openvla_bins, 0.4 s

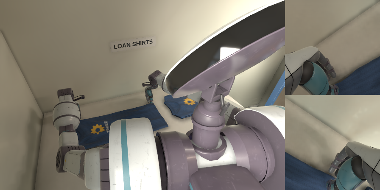R 64 49 1421, 11 93 35, -31 -30 90, 20, tips 21 38 153, 30 78 155, 6 79 155. L -476 169 1276, 12 94 33, 31 28 -91, 21, tips 21 -37 153, 30 -79 155, 6 -79 154. Base. Camera 959, -1 -79 -62

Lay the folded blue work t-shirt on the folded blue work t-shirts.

126 114 123 144 125 132 61 128 125 128 128 130 128 128 130 128 126 114 123 145 124 133 64 128 130 128 128 125 128 128 125 128 128 128 128
